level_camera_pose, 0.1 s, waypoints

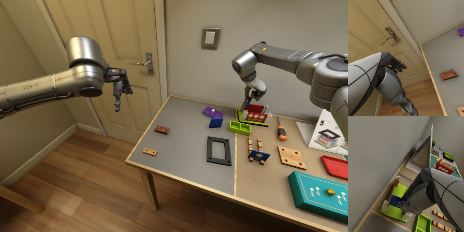R 409 425 633, 2 97 23, 95 5 -30, 0, tips 16 38 135, 18 55 135, 7 47 74, -11 45 66. L -203 326 478, 0 100 0, -7 0 -100, 104, tips 9 10 133, 25 -112 135, 7 -113 135, -11 -113 131. Camera 565, 0 66 75, 100 0 0
R602606408502597523595505470000t500500500i500500500m500500500r500500500 L449582369500600500493500400104t500500500i500500500m500500500r500500500

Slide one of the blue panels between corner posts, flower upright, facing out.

R602609408503597523595504470000t501506499i500500499m500500501
